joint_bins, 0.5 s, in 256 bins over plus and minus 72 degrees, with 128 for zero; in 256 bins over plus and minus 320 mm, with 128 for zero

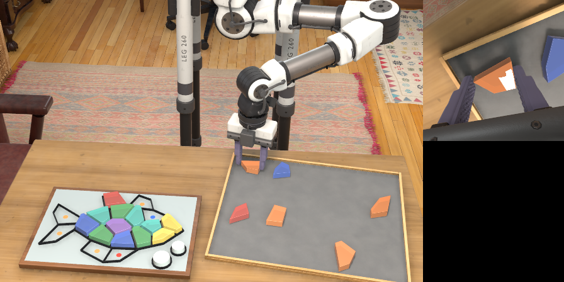R joints -79 97 100 143 94 79 134, 529 47 28, 0 0 -100, 30 96 0, 50. Torso joints 667. Base. Camera 1680 18 946, -80 -5 -60, -6 100 0

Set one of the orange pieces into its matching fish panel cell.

127 130 122 128 122 130 128 94 128 128 128 128
